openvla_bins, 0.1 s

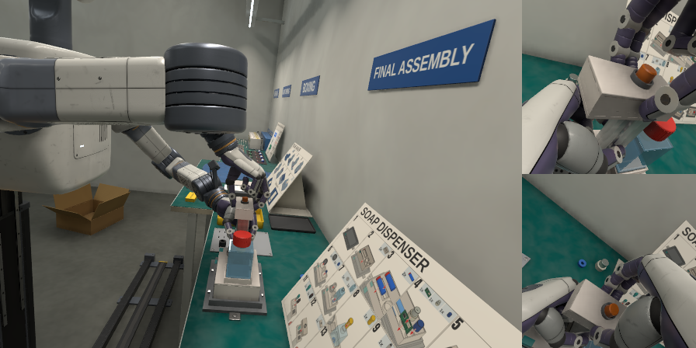R -39 70 740, -12 97 21, 99 10 9, 36, tips 15 21 124, 24 72 125, 6 72 125, -10 43 56, -22 41 51. L -50 158 740, 1 63 -77, -99 -10 -9, 11, tips 16 -29 124, 15 -66 125, 7 -45 63, -10 -43 56, -22 -42 51. Base. Camera 447, 12 -97 -22

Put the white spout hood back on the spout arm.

128 128 128 128 128 128 99 128 122 129 128 132 128 128 132 128 128 128 128 128 128 128 128 128 128 128 128 128 31 128 134 129 127 121 129 128 128 128 128 128 128 128 128 128 128 128 128
